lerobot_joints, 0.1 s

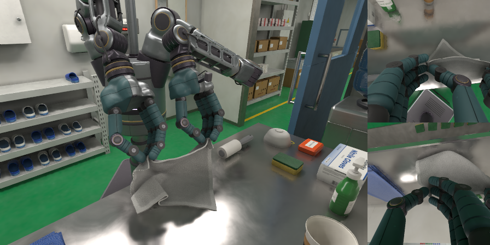R joints -47 56 -24 111 -45 -9 -51, 681 222 149, 41 33 -85, -62 78 1, 2, tips 0 -14 230, 37 12 233, 0 17 235, -37 12 233. L joints 80 98 90 140 -139 112 171, 554 398 150, 39 31 -87, 61 -79 0, 2, tips 0 14 229, 37 -12 233, 0 -16 234, -37 -13 233. Torso joints 218. Camera 1198 378 493, -91 -7 -42, -8 100 1
{"right_j1.pos": -46.6, "right_j2.pos": 56.5, "right_j3.pos": -23.6, "right_j4.pos": 111.2, "right_j5.pos": -44.7, "right_j6.pos": -9.0, "right_j7.pos": -50.6, "right_grip.pos": 1, "right_thumb_x.pos": 0.0, "right_thumb_y.pos": -13.7, "right_thumb_z.pos": 230.1, "right_index_x.pos": 36.8, "right_index_y.pos": 11.9, "right_index_z.pos": 233.0, "right_middle_x.pos": 0.0, "right_middle_y.pos": 16.7, "right_middle_z.pos": 234.7, "right_ring_x.pos": -36.8, "right_ring_y.pos": 11.6, "right_ring_z.pos": 232.9, "left_j1.pos": 80.3, "left_j2.pos": 97.9, "left_j3.pos": 90.3, "left_j4.pos": 139.7, "left_j5.pos": -138.5, "left_j6.pos": 112.2, "left_j7.pos": 171.3, "left_grip.pos": 1, "left_thumb_x.pos": 0.0, "left_thumb_y.pos": 14.1, "left_thumb_z.pos": 229.4, "left_index_x.pos": 36.8, "left_index_y.pos": -12.2, "left_index_z.pos": 233.1, "left_middle_x.pos": 0.0, "left_middle_y.pos": -16.1, "left_middle_z.pos": 233.8, "left_ring_x.pos": -36.8, "left_ring_y.pos": -12.8, "left_ring_z.pos": 233.2, "t1.pos": 217.8}

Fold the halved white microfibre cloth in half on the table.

{"right_j1.pos": -46.3, "right_j2.pos": 55.5, "right_j3.pos": -22.8, "right_j4.pos": 111.2, "right_j5.pos": -45.2, "right_j6.pos": -7.9, "right_j7.pos": -50.5, "right_grip.pos": 0, "right_thumb_x.pos": 0.0, "right_thumb_y.pos": -10.3, "right_thumb_z.pos": 228.6, "right_index_x.pos": 36.9, "right_index_y.pos": 12.1, "right_index_z.pos": 233.1, "right_middle_x.pos": 0.0, "right_middle_y.pos": 11.0, "right_middle_z.pos": 233.0, "right_ring_x.pos": -36.9, "right_ring_y.pos": 12.0, "right_ring_z.pos": 233.0, "left_j1.pos": 79.9, "left_j2.pos": 97.4, "left_j3.pos": 91.4, "left_j4.pos": 139.6, "left_j5.pos": -137.4, "left_j6.pos": 112.6, "left_j7.pos": 171.2, "left_grip.pos": 0, "left_thumb_x.pos": 0.0, "left_thumb_y.pos": 12.9, "left_thumb_z.pos": 229.0, "left_index_x.pos": 36.9, "left_index_y.pos": -12.4, "left_index_z.pos": 233.1, "left_middle_x.pos": 0.0, "left_middle_y.pos": -13.7, "left_middle_z.pos": 232.3, "left_ring_x.pos": -36.9, "left_ring_y.pos": -13.4, "left_ring_z.pos": 233.4, "t1.pos": 217.8}
